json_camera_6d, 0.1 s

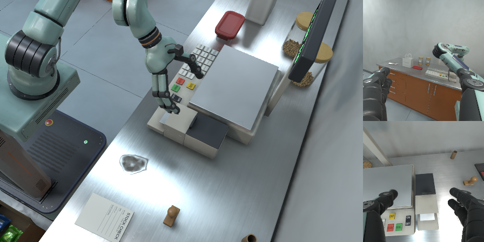R 11 -93 880, 49 66 57, -55 74 -39, 125, tips 0 -74 177, 15 73 178, -15 73 178. L -597 -711 987, 97 22 6, -12 74 -67, 152, tips 0 92 177, 15 -91 178, -15 -91 178. Camera 948, 8 -51 -85
{"right": {"position": [0.011, -0.093, 0.880], "rotation": [0.675, 0.121, -0.728, -0.551, 0.739, -0.388], "gripper": 0.125, "thumb": [0.000, -0.074, 0.177], "index": [0.015, 0.073, 0.178], "middle": [-0.015, 0.073, 0.178]}, "left": {"position": [-0.597, -0.711, 0.987], "rotation": [0.191, -0.640, -0.744, -0.124, 0.736, -0.665], "gripper": 0.152, "thumb": [0.000, 0.092, 0.177], "index": [0.015, -0.091, 0.178], "middle": [-0.015, -0.091, 0.178]}}

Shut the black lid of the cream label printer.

{"right": {"position": [-0.004, -0.105, 0.870], "rotation": [0.677, 0.124, -0.725, -0.553, 0.736, -0.390], "gripper": 0.126, "thumb": [0.000, -0.075, 0.177], "index": [0.015, 0.073, 0.178], "middle": [-0.015, 0.073, 0.178]}, "left": {"position": [-0.597, -0.711, 0.987], "rotation": [0.191, -0.640, -0.744, -0.123, 0.736, -0.665], "gripper": 0.152, "thumb": [0.000, 0.092, 0.177], "index": [0.015, -0.091, 0.178], "middle": [-0.015, -0.091, 0.178]}}
